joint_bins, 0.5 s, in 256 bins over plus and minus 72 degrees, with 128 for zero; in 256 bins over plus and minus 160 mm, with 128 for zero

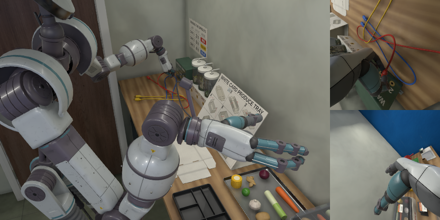R joints 40 9 21 135 6 -83 80, 666 -403 1324, 91 35 -21, 35 -93 -2, 119, tips 21 -14 152, 30 130 154, 6 130 155. L joints 6 52 39 69 66 -77 -139, 446 939 882, 47 56 -68, -20 82 53, 4, tips 24 -40 133, 27 -74 136, 9 -56 78. Torso joints 538. Base. Camera 446 -931 1730, -3 85 -53, 100 0 -6

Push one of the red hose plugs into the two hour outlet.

128 128 128 128 128 128 128 255 128 128 128 128 128 128 128 128 128 138 130 123 108 132 135 109 0 128 125 127 128 130 127 128 128 128 128 128 128 128
